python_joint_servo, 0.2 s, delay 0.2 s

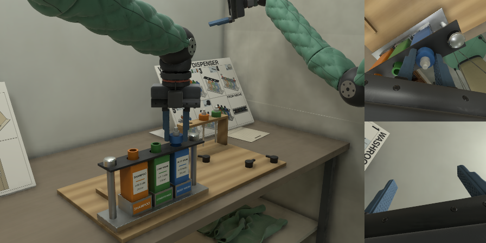R joints 33 11 11 93 66 -80 19, 937 -289 467, 60 76 -25, -18 44 88, 110. L joints 74 48 -105 117 67 -72 -152, 612 184 170, -1 1 -100, -71 -70 0, 32. Torso joints 944. Base. Camera 7 753 444, 69 -67 -28, -70 -72 0
right.servo_j([0.585, 0.184, 0.197, 1.622, 1.149, -1.394, 0.329])
right.gripper.move(0.110)
left.servo_j([1.289, 0.843, -1.832, 2.040, 1.169, -1.255, -2.645])
left.gripper.move(0.032)
torso.move(0.944)
base.move(0.000, 0.000, 0.000)

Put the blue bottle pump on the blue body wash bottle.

left.servo_j([1.288, 0.842, -1.833, 2.039, 1.169, -1.253, -2.653])
left.gripper.move(0.047)
